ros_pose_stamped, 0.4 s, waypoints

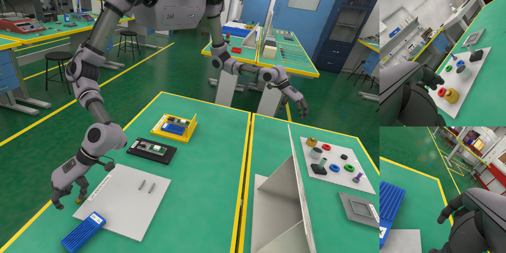R 300 -619 42, -1 -10 -100, -10 -99 10, 26, tips 15 18 124, 23 75 125, 5 43 74, -11 40 66, -27 37 59. L 545 388 128, 25 6 -97, -97 8 -24, 96, tips 15 12 123, 26 -105 124, 5 -106 125, -16 -106 122, -40 -102 103. Base. Camera 816 -712 641, -54 63 -56, 70 70 11
right_pose: {position: {x: 0.3001, y: -0.6187, z: 0.0424}, orientation: {x: 0.998, y: -0.049, z: -0.004, w: 0.050}}
right_gripper: {position: 0.0265}
right_thumb: {thumb_x: 0.0149, thumb_y: 0.0175, thumb_z: 0.1239}
right_index: {index_x: 0.0230, index_y: 0.0748, index_z: 0.1254}
right_middle: {middle_x: 0.0050, middle_y: 0.0432, middle_z: 0.0744}
right_ring: {ring_x: -0.0113, ring_y: 0.0400, ring_z: 0.0659}
right_little: {little_x: -0.0270, little_y: 0.0375, little_z: 0.0593}
left_pose: {position: {x: 0.5453, y: 0.3884, z: 0.1277}, orientation: {x: -0.674, y: 0.727, z: -0.063, w: 0.113}}
left_gripper: {position: 0.0960}
left_thumb: {thumb_x: 0.0150, thumb_y: 0.0120, thumb_z: 0.1231}
left_index: {index_x: 0.0259, index_y: -0.1054, index_z: 0.1244}
left_middle: {middle_x: 0.0050, middle_y: -0.1062, middle_z: 0.1253}
left_ring: {ring_x: -0.0161, ring_y: -0.1063, ring_z: 0.1217}
left_little: {little_x: -0.0397, little_y: -0.1020, little_z: 0.1032}
base: {forward: 0.0000, left: 0.0000, turn_left: 0.000}

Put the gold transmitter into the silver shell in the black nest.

right_pose: {position: {x: 0.2988, y: -0.6189, z: 0.0246}, orientation: {x: 0.998, y: -0.048, z: -0.004, w: 0.051}}
right_gripper: {position: 0.0268}
right_thumb: {thumb_x: 0.0150, thumb_y: 0.0173, thumb_z: 0.1239}
right_index: {index_x: 0.0230, index_y: 0.0749, index_z: 0.1253}
right_middle: {middle_x: 0.0050, middle_y: 0.0433, middle_z: 0.0737}
right_ring: {ring_x: -0.0115, ring_y: 0.0402, ring_z: 0.0660}
right_little: {little_x: -0.0275, little_y: 0.0382, little_z: 0.0590}
left_pose: {position: {x: 0.5454, y: 0.3885, z: 0.1278}, orientation: {x: -0.674, y: 0.727, z: -0.064, w: 0.113}}
base: {forward: 0.0000, left: 0.0001, turn_left: 0.000}
